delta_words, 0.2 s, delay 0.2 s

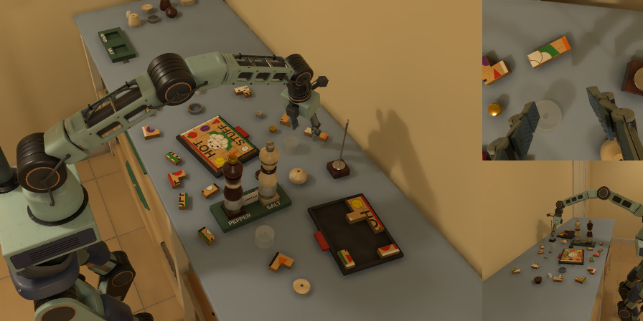R 197 1031 1140, 18 95 24, 76 2 -65, 67. Base. Camera 1135, 0 72 70, 100 0 0

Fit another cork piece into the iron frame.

R left 25 down 16 away 95 tipaway 2 ccw 10 tipright 2
